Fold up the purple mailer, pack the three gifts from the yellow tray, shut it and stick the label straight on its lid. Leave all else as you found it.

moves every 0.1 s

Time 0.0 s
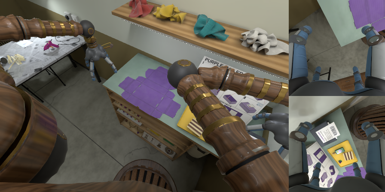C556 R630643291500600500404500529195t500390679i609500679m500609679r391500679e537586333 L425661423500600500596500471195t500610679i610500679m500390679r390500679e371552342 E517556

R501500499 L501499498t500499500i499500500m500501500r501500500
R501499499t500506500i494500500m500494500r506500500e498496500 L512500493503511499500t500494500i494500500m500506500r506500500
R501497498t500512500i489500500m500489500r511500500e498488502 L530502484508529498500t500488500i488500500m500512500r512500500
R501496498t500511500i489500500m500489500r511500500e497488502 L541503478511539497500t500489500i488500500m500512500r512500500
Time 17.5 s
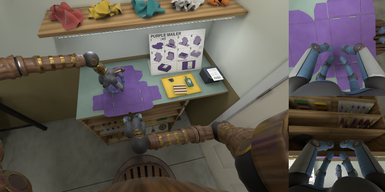C557 R484700330481572567418451530035t500473679i527500679m500527679r472500679e599657299 L461679383537593502575471440036t500528679i528500678m500473679r473500678e363575317 E493557

R501510501 L542519507496493499500e530517524
L527524504
L510523501
L501513498
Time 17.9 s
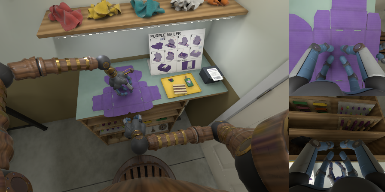C557 R483702330481572567418451530035t500473679i527500679m500527679r472500679e599657299 L473688385538593501578468447032t500528679i528500678m501476677r474501678e372582324 E493557

L499506497
Lm498494503r497499502
Lm497493504r496498503
Lm496492505r495498504
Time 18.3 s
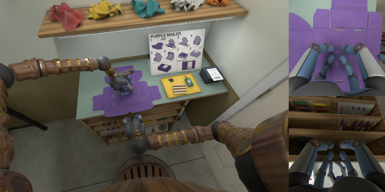C557 R483703331481572567418451530035t500473679i527500679m500527679r472500679e599657299 L473689386538593501578469447030t500528679i528500678m502478676r476502677e372582324 E493557

Lm496491505r494497503
R498498507 L500504498m495490506r493497504
R493497518 L500503499m495489506
R493490519499500500500 Lm495488506r492497504
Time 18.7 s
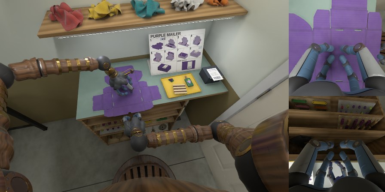C557 R482702335481572567418451530035t500473679i527500679m500527679r472500679e598657300 L473688386538593501578469446031t500528679i528500678m501477677r475501678e372582324 E493557

R496479511497500499500 Lm495487505
R497472508495500498500 Lm496487505r493497503
R497471511493500498500r495505502 Lm496487505
R497473517492500498500r493506503 Lm495487505r492498503
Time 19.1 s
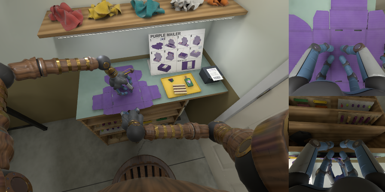C557 R480692339483577561417455534032t500473679i527500679m502525678r478495676e594658300 L473688387538593502578469446034t500528679i528500678m502474679r476499678e372582325 E493557

R496476522491500497500m497503501r491507504 Lm494487504r490499503
R495480526491500497500m495505502r490508505
R495484530492500498500m494507503r488508505 Lm491490504r490501504
R495491531495500499500m494507503r486509506 Lm491490504r494501502
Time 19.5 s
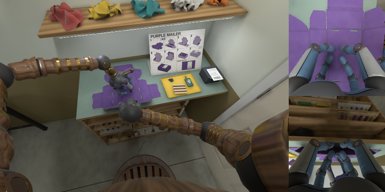C557 R478683348486585550416463539031t500473679i527500679m502524677r480497676e584661300 L473688387538593502578469446037t500528679i528500678m503471679r472498679e372582325 E493557

R495501533498500499500m494508503r485509506 Lm490491504
R495508530498500499500m498504501r486506505 Lm489491504r495502502
R495512527496500500500m502499500r490502504
R496512522491500498500m503497499r491501503 L501506495m488490504
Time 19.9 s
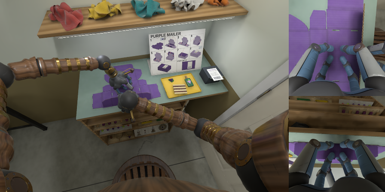C557 R476685360488588546415467541038t500473679i527500679m498530680r471505679e579660304 L473688387538593502578469446036t500528679i528500678m503472678r471499679e372581324 E493557

R498508515485499496500r492500503 Lr496502502
R499506508486499497500r491499504 Lm488491504
R499507505r489499505 Lr496503502
R501501498504500501500r488499506 Lr497503502
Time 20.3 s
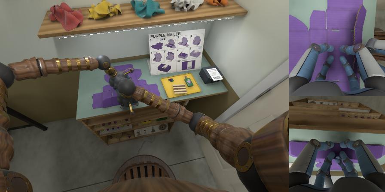C557 R475686363491594532414476545033t500473679i527500679m501526678r475502677e574657311 L472688387538593502578469446034t500527679i528500678m501473678r471499679e372582325 E493557

R504490488515500504500m498502501r487499507 Lm489490505
R505477484515500505500
R504468485508500503500 Lm489488505
R502475491m501500500r496500501 L491497494t500506500i506500500m489482504r491501501
